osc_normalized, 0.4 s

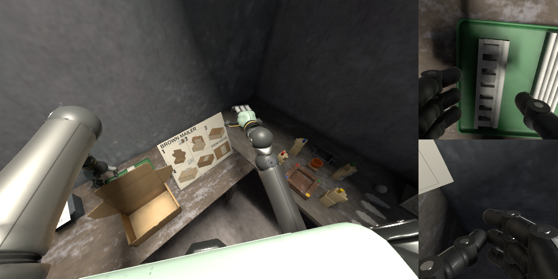R 638 -236 384, 97 0 -25, 25 0 97, 0, tips 0 -10 146, 23 4 147, 0 5 147, -23 4 147. L 547 460 96, 0 -1 -100, 49 -87 1, 54, tips 0 37 145, 23 -35 147, 0 -35 147, -23 -35 147. Base. Camera 133 -12 795, 65 -11 -75, -17 -99 0

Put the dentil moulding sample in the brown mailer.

[0.000, 0.000, 0.000, 0.000, 0.000, 0.000, 1.00, 0.000, 0.006, -0.016, 0.000, -0.014, -0.006, 0.000, -0.011, -0.008, 0.000, -0.014, -0.006, -0.115, -0.109, -0.319, 0.007, -0.012, 0.000, 0.15, 0.000, 0.000, 0.000, 0.000, 0.000, 0.000, 0.000, 0.000, 0.000, 0.000, 0.000, 0.000, 0.000, 0.000, 0.000]
